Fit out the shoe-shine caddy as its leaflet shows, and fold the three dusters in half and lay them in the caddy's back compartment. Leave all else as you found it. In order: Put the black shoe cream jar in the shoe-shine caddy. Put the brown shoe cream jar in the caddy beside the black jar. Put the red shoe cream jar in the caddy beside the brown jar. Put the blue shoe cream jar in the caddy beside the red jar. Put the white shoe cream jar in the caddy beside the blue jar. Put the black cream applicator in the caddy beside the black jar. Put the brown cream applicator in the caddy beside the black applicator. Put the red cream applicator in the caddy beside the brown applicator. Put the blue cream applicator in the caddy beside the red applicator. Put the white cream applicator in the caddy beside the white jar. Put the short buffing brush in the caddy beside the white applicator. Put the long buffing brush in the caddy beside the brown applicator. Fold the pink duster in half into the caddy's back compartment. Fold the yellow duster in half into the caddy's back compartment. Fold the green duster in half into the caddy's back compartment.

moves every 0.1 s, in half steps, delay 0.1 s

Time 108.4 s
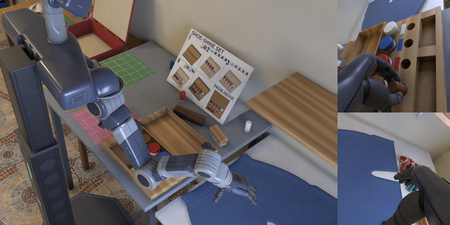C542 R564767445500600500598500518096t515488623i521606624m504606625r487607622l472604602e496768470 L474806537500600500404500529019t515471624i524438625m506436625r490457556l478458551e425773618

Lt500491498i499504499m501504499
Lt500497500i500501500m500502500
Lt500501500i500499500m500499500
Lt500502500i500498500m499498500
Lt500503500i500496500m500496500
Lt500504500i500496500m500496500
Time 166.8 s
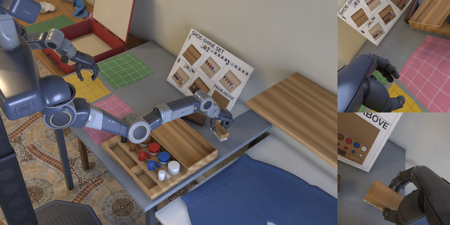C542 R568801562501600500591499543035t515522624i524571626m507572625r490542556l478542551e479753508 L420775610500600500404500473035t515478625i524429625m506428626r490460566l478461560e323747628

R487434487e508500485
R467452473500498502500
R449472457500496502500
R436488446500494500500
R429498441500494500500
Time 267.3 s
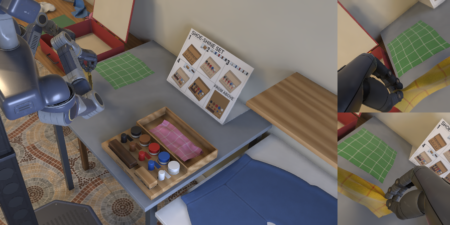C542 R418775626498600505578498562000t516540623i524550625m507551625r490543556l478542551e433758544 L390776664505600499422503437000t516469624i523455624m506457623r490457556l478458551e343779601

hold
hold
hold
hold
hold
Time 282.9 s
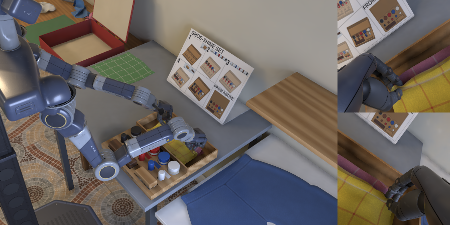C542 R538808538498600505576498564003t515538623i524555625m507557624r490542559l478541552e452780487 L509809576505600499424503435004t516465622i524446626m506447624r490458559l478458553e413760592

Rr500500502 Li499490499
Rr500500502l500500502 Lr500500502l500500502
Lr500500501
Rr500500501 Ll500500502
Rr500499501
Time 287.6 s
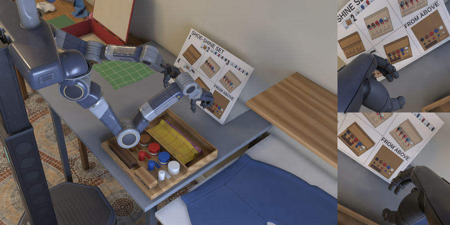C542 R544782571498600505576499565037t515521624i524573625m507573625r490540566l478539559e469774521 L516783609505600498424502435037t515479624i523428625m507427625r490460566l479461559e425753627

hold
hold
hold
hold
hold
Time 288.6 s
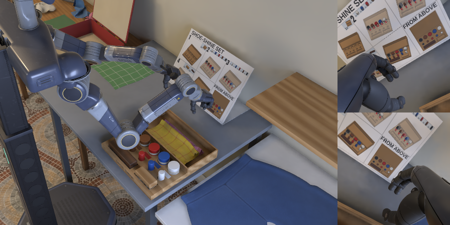C542 R544782570498600505576498564038t515520624i524574625m507573625r490540566l478539559e469774520 L516782607505600498424503435038t515480624i523427625m507426625r490460566l479461559e425753627

R485500514 L486498516
R480500518 L480498520
R475500527 L473498527t500502500
R469500533 L467500534
R462500540 L462500540500502500500
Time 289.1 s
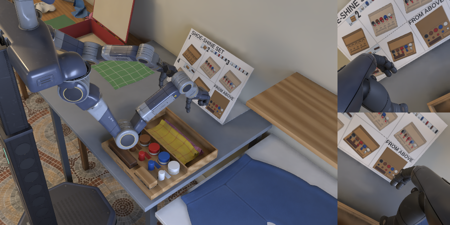C542 R540782575498600505576498565064t515507624i524586625m507587625r490540566l478539559e468775522 L511783613505600498424503435065t515493624i523414625m507413625r490460566l479461559e421756630

R457500547500502500500 L457502547
R451502553 L451500553
R446502560 L446500560500502500500e447524536
R440502565 L440502565e442526536
R439502567500502498500 L437502567e439528529
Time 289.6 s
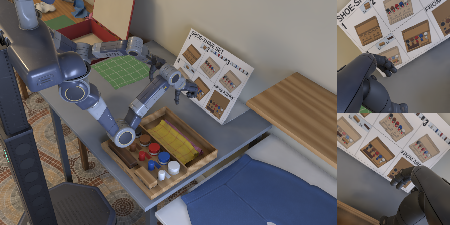C542 R528783589498600505577498564065t515507624i524586625m507587625r490540566l478539559e464777526 L499783627505600498423503436065t515493625i523414625m507413625r490460566l479461559e410763638

R439502569 L437502567500502500500e438526523
R439502569 L439502567
R439504567500502500500 L439502567
R439504567 L439502569
R441504567 L439504569500502500500
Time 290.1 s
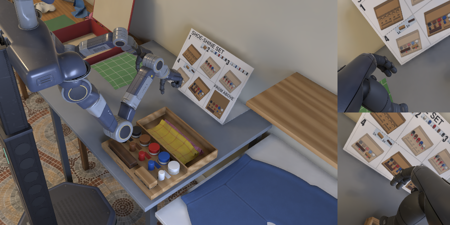C542 R511784608499600505578498562065t515507624i524586625m507587625r490540566l478539559e460778532 L482784646505600498423503437065t515493625i523414625m507413625r490460566l479461559e392770644

R441506569 L439504569e442514504
R443510568 L441506569
R445512570 L443510568
R445514570 L445514568
R447514570 L447514570
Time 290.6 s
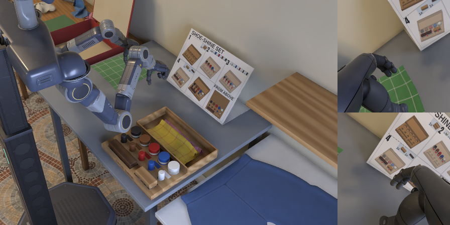C542 R496787627499600505578498562065t515507624i524586625m507587625r490540566l478539559e459776541 L466786665505600498422503438065t515493625i523414625m507413625r490460566l479461559e377775643

R447516570 L447516572500500500500
R449516570502502500500 L447518572e466502500
R447518570 L447518570e468500503
R447518568 L447516570
R447516568e493470549 L447516570
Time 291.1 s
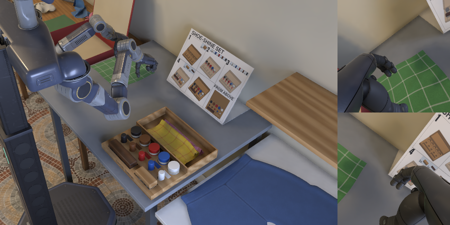C542 R482792647499600505579498562065t515507624i524586625m507587625r490540566l478539559e458771553 L452791685505600497422502438065t515493625i523414625m507413625r490460566l479461559e366777642

R449516568 L449516568
R454518561 L454520563
R459522553 L460524555
R470526541 L466526542
R479530528 L475530529
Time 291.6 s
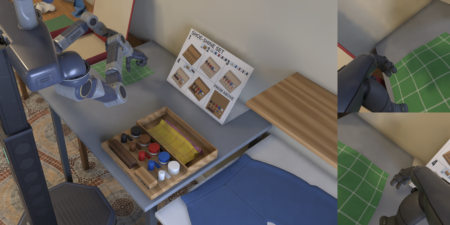C542 R470798664499600505579498562065t515507624i524586625m507587625r490540566l478539559e453763566 L439798703505600497422502438065t515493625i523414625m507413625r490460566l479461559e361776642

R486532516 L486532518
R491532509 L491532509
R494530503 L494528505
R496524500 L496524502
R498516498 L498516500
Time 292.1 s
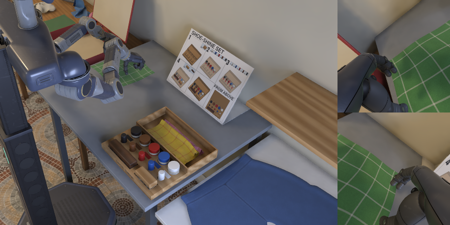C542 R467806669499600505579498562065t515507624i524586625m507587625r490540566l478539559e450761570 L436806707505600497422502438065t515493625i523414625m507413625r490460566l479461559e360777640

R498508498 L498508498
hold
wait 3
L502498496
R501500494 L503498494
hold
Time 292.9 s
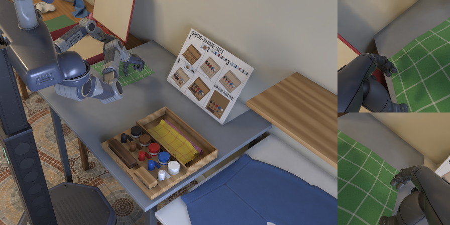C542 R466808669499600506579497562065t515507624i524586625m507587625r490540566l478539559e449761570 L436808707505600497422502438065t515493625i523414625m507413625r490460566l479461559e360778640

R502498496
hold
hold
R500500496 L500500498
R500502496 L500502498
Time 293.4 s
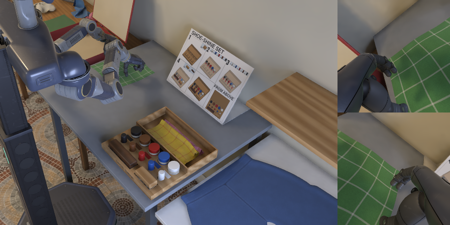C542 R467809669499600505579498562065t515507624i524586625m507587625r490540566l478539559e450762570 L437808707505600497422502438065t515493625i523414625m507413625r490460566l479461559e360778639

R500506498 L500506498e494498503
R500510498 L500510496
R500512496 L500512498
R500516496 L502514496
R502516498 L502514496
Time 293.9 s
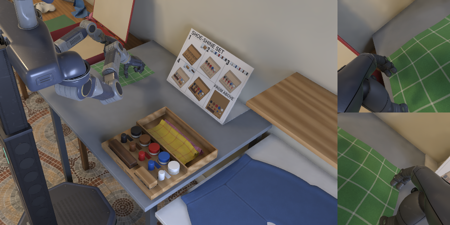C542 R467811669499600505579498562065t515507624i524586625m507587625r490540566l478539559e449762569 L437811707505600497422502438065t515493625i523414625m507413625r490460566l479461559e360778639

R502514498 L502514496
R500512496 L502514498
R500512496 L502512498
R500508496 L500508498
R500504496
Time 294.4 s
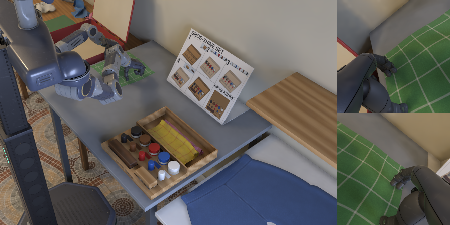C542 R467815669499600506579497562065t515507624i524586625m507587625r490540566l478539559e449762569 L437815707505600497422502438065t515493625i523414625m507413625r490460566l479461559e360778638

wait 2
R500498498
hold
L500500498
R500500498
R500502498 L500500496
R500502496 L500502496
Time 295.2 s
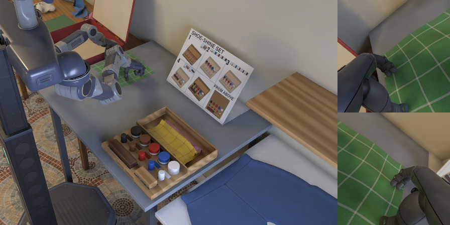C542 R467816669499600505579498562065t515507624i524586625m507587625r490540566l478539559e449762570 L437816707505600497422502438065t515493625i523414625m507413625r490460566l479461559e360778638

R500502496
L500502498
R500504496 L500502498
hold
L500502498
Rt499500501 L500504498
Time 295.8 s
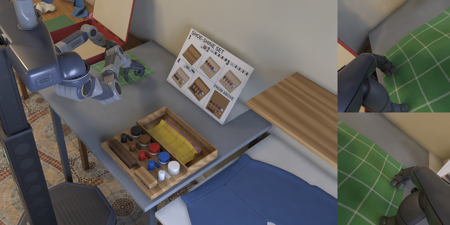C542 R467817669499600506579498562065t515507624i524586625m507587625r490540566l478539559e448762570 L437817707505600497422502438065t515493624i523414625m507413625r490460566l479461559e360779638

R500506496
hold
R500506496
L500506498
R500506496
Lt500499500
Rt500500499
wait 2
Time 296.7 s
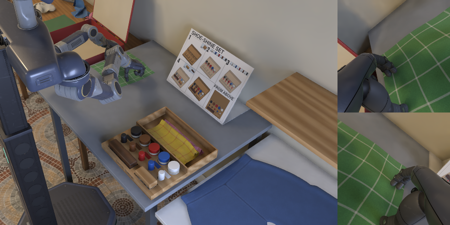C542 R467816669498600506579498562064t515507625i524586625m507587625r490540566l478539559e448762570 L437817707504600497422501438065t515494624i523414625m507413625r490460566l479461559e360778638

Rt500504500i500496500m500496500 Lt500495500i500505500m500504500
Rt500506500i500495500m500495500 L500504496t500494500i500506500m500505500
Ri500495500 Li500506500
Rt500506500i500495500m500495500 Li500505500m500505500
Rt500507500i500495500m500495500 Lt500494500i500505500m500505500
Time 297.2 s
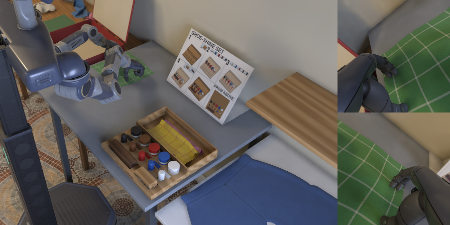C542 R467817669499600506579498562060t515508624i524581625m507584625r490540566l478539559e448762570 L437817706504600497422501438060t515493624i523419625m507417625r490460566l479461559e360778638

Ri500495500m500495500 Li500505500m500505500
R502504496t500501500i500495500m500495500 L500506498i500505500m500505500
Ri500495500m500495500 Lt500499500i500504500m500505500
Ri500495500m500495500 Li500504500m500505500
Ri500495500m500495500 Li500504500m500505500
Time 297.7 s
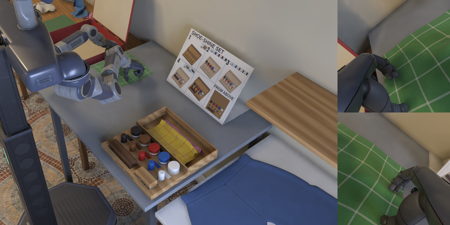C542 R467817669499600506579497562053t515508624i524573625m507579625r490540566l478539559e448762570 L437817707504600497422502438053t515493624i523427625m507422625r490460566l479461559e360778638

Ri500495500m499495500 Li500504500m500505500
Ri500495500m499494500 Li500504500m499506499
Ri500495500 L498504496i500504500
R500506496i500495500m500494500 Li500504500m500506499
Ri500495500m500494499 Li500504500m500504500
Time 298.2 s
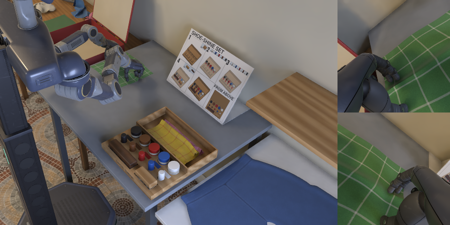C542 R467817669499600506578497562048t515508624i524565625m506576626r490540566l478539559e448762570 L437817707504600497422502438048t515493624i523433625m506428625r490460566l479461559e360779638

Ri500495500m500499499 L500506498i500504500m500504500
Ri500495500 Li500504500m500504500
Ri500494500m500501500 Li500504500m500504500
Ri500494500 Li500504500m500505500
Ri500494500 Li500504500m500505500
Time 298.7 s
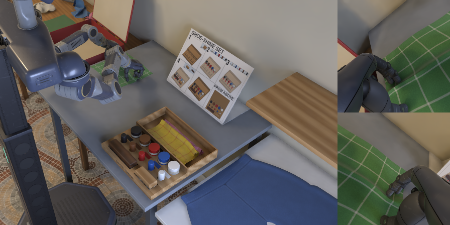C542 R467817669499600506579498562043t515508624i524558626m506574625r490540566l478539559e448762570 L437817707505600497422502438043t515494624i523439625m506432625r490460566l479461559e360778638

Ri499494499 L500508496i500504500m500505500
Ri499493499 Li500504500m499500500
Ri499493498 Li500505500m500499500
Ri500494498 Li500505500
Rt501509500i499498499m500498499 Li500505500
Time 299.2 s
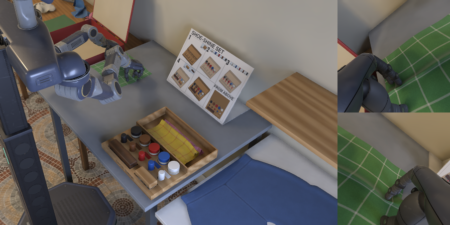C542 R467817669499600506579497562040t515508624i524551626m506574625r490540566l478539559e448762570 L438817707505600498422502438041t515494624i524445625m506433625r490460566l479461559e360779638

R500504496t501517499i498496498m500494498r500500498l501501498 L498508496i500506499
Rt502525497i497493497m500491497r500500497 Li500506499
Rt502526496i498492497m500491498l501500497 Lt500490500i499503499m500503499
Rt501520497i498492498m500492499r500500497l501500498 Lt501481499i498505498m499507498r500499498l500500498
R502502498t501512497i499494498m500493499r500500497l500500498 L500506496t501473497i497508496m499511496r500500497
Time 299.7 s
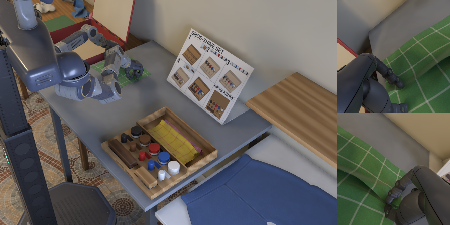C542 R467817669499600506579498562009t516529622i522543622m506564622r490540563l479539557e448762570 L437817707504600497422502438035t515492624i523452625m507434625r490460566l479461559e360778638

Rt500512497m500494499l500500498 Lt501472497i498508497m499510497l501500497
R502506498t501514497m499494500r500500497l500500498 L502504500502500498500t501476496i498507497m500508498r500500497
Rt501513497i497496498m499495500l500501498 Lt501484496m500506499r500500497l501499497
Rt501514497m500495500r500501497l500501498 L502504498t501485496m500506499r500500497
Rt500513496m500495499l500501498 L500506496m500505499r500500497l500500498
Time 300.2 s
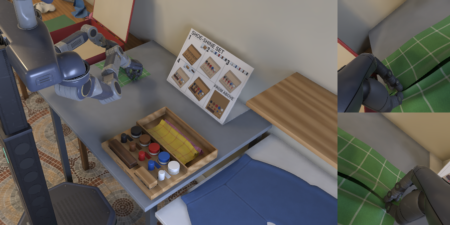C542 R467817669499600506579497562000t516537622i523543623m506555622r490540559l479540554e448762570 L437817707505600497422502438004t516471623i522458623m506448621r490460561l479460555e360779638

Rm500495499r500501498l500501498 Lt501486496i498506497m500504500r500499497l500500498
Ri498493497r500501498 Lt501485496m500504500l500500498
R501506494t502510497l500501499 Lr500499498l500499498
Rr500501499 Lm500504499r500499498
R501506494m500496499r500502499 Lt501485496l500499499
Rt503510496 L498508498r499499499l500499499
Rm500496498 Lt501484495m499504498r499499499
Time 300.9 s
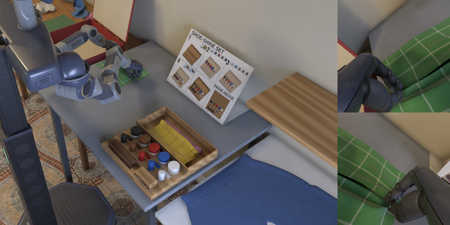C542 R467817669499600506579497562000t514539621i523544623m506553622r490542556l478542551e448762570 L438817707505600498422503438000t515469623i522456624m506452622r490459557l479459552e360779638

Rt503511496
Lr500498499
hold
R502508496
hold
R501506494 L498506498
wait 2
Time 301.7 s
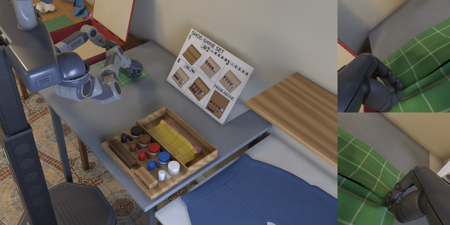C542 R467817669499600506579497562000t514539621i523544623m506550622r490543555l478542551e448762570 L438817706505600498422503438000t515468623i523455624m505452622r490457556l478459551e360779638

L498508498
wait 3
R502504496 L498506498
L498504498
R502500496 L498500498
R502494496 L498496498
R502490496 L498490498
R500484496 L498484498
R500478496 L500480498m500503499
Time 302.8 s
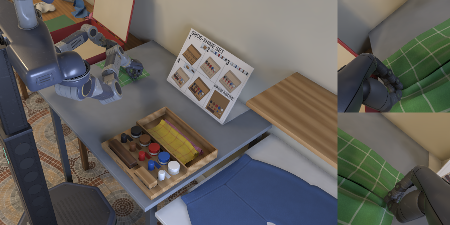C542 R467816669499600505579498562000t514540621i523544623m506550621r490543555l478542551e448762570 L437816707505600497422502438000t515466623i523455624m505453621r490457556l478459551e360779638

R498476496 L500476496
R498474496 L500472496
R500470498 L500470498m500504498
R500474498t501499503i500503501m500502504r500497511l501497509 L500474498
R500486498i500507502
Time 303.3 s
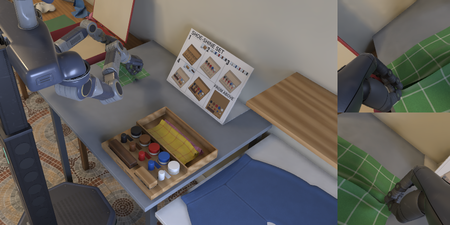C542 R467809669499600506579497562000t514540621i523544623m506550621r490543556l478542551e449762570 L437809707505600498422502438000t515465622i523455624m506453622r490457556l478459551e360778639

Rm500501503
Rt502504501m500499501l500500502 L500498498
Rt501505500
Rt502503499i501502500m500499499
Rt502504499m500498499r500500498l500500498
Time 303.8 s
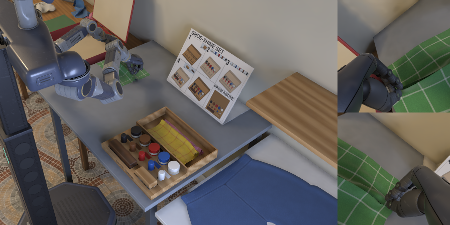C542 R467808669499600506579498562000t514540625i523548625m506551626r490540566l479539560e450762570 L437808707505600497422502438000t515465622i523455624m506453622r490457556l478459551e360778640

Ri500501500r500500497
Rt501505499i500501500m500497499l501500497
Rt501502499i501504501m500500499l501500499 Lt502490497i498505498m500501500r500500501
Rt501492500i502513502m500511501r500500501 Lt501500500i501491502m501489502r500501502l501502502
Rt501481500i502523501m501520501r500500502l500500502 Lt500513502i502477503m501478503r500502505l501502505
Rt501478500i502527501m500523500 Lt500519502i502473502m500475502r500503508l501502508
Ri500518499r500500502 Li501477499m500480501l500501506
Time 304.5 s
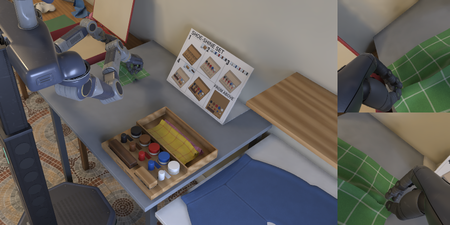C542 R467808669499600506579497562011t515533625i524557628m506560626r490540564l479539558e449762570 L437808707505600497422502438006t515466623i523448626m507443624r490458558l479460553e360778640

Ri499510499l500500501 Li500487498r500501505
Ri499503499m500503500 Lm500496500l500500501
hold
hold
hold
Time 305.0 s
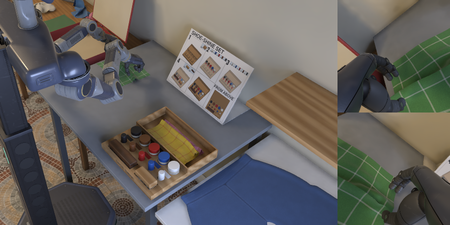C542 R467808669499600506579497562044t515517624i524576626m506576625r490540566l479539560e449762570 L437808707505600497422502438044t515483624i524424625m506424625r490460566l479461559e360778640

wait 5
R498500496 L500500496
R498504496 L498504496
R495508494 L498508496
R495510494 L498510496
R495510494 L498512496
R495512494 L498512496
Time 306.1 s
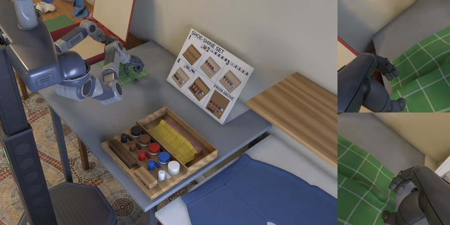C542 R466810668499600506579497562044t515517624i524576626m506576625r490540566l479539560e449762569 L437810706505600497422502438044t515483624i524424625m506424625r490460566l479461559e360778639

R495514494 L498512496
R495512494 L496512496
R496510496 L496512496
R496508496 L498508496
R498506496 L500504496
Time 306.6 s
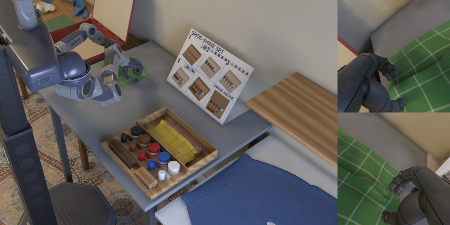C542 R465814668499600506579497562044t515517624i524576626m506576625r490540566l479539560e448763569 L436814706505600497422502438044t515483624i524424625m506424625r490460566l479461559e360779637

L500502496
hold
L500498498
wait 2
R500500496 L500500498
R500504498 L500504498
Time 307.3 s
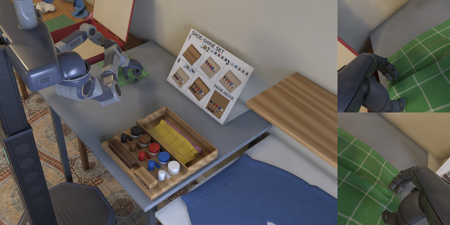C542 R465815668499600506579497562044t515517624i524576626m506576625r490540566l479539560e448763569 L436815706505600497422502438044t515483624i524424625m506424625r490460566l479461559e360779637

R502506498 L500508498
R500504498 L500510498
R500502498 L502508498
R500502498 L500504496
R500502498
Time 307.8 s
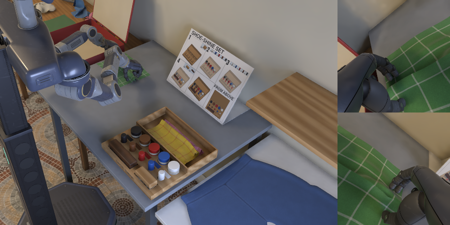C542 R465816668499600505579498562044t515517624i524576626m506576625r490540566l479539560e448763569 L437817706505600497422502438044t515483624i524424625m506424625r490460566l479461559e360779637

R500504498 Lt500499501
R500506498
hold
Rt501501500
hold
Lt501500500
R500506496500500500500t501502501
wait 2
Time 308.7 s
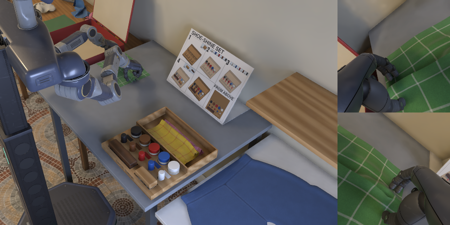C542 R465817668498600506578498562045t514517624i524576626m506576625r490540566l479539560e448763569 L436817706505600497422502438043t515482624i524424625m506424625r490460566l479461559e361779637

R500508496500500500500t502492500i500508500m500509500 Lt501510500i500491500m500492500
Rt502481500i500517500m500517501 Lt501521499i500483500m500483500
R500506496t502469498i500524500m500524500 Lt501533497i500477500m500476500
R497506494t503462493i500519499m500522500 Lt502537494i499482500m500477500
Rt502467491 Lt502534491m500486500
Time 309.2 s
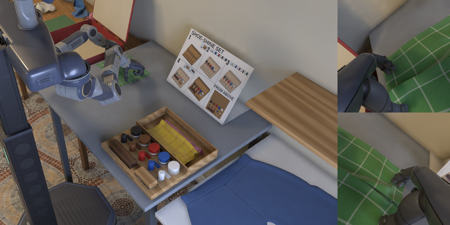C542 R466817668498600506578498562083t516499626i524598626m507596626r490540566l479539560e448763569 L437817707505600498422502438082t515500625i524404626m506404625r490460566l479461559e361779637

Ri500505498m500511499 Li500494499m500492500
Rt499503502m500509499 Lt499497502m500494500
R504506498t498510504m500507499 Lt500489505m500495499
R504506498t498511505 L502504500t500488506
R502506498m500506500 Lt499493503m499495500
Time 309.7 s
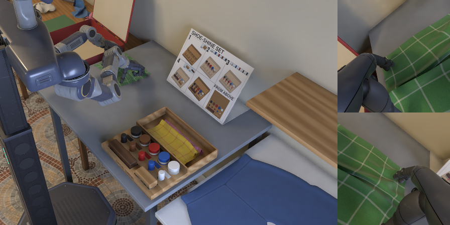C542 R465817668499600506578497562096t516483621i524605624m506605625r490540566l479539560e448763569 L436817706505600498422503438096t517517621i524394624m507395625r490460566l479461559e360779636

R502508498 Lm499495500
Rt500503501 Lt498496501
Rt500504501
Lt498496501
R504506498m500505499 L502504500
